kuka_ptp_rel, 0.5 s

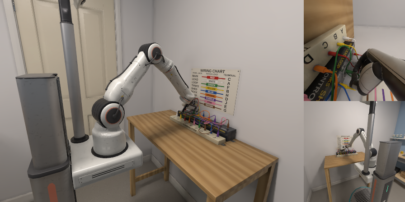R joints -9 36 99 -51 -34 -15, 826 202 105, 82 -8 -57, 11 99 2, 0, tips 24 55 154, 26 78 155, 9 61 97, -14 59 86, -31 57 77. Torso joints 556. Base. Camera -81 -642 472, 48 84 -24, 87 -50 1

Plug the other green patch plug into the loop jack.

PTP_REL {A1 -0.02, A2 -0.31, A3 0.43, A4 0.30, A5 -0.07, A6 -0.29}
GRIP(8.2)
SET_thumb({thumb_x -0.3, thumb_y -4.7, thumb_z 0.7})
SET_index({index_x -0.6, index_y 5.7, index_z 0.7})
SET_middle({middle_x 0.1, middle_y 0.1, middle_z 4.2})
SET_ring({ring_x 0.1, ring_y -0.8, ring_z 4.5})
SET_little({little_x -0.5, little_y -0.9, little_z 2.9})
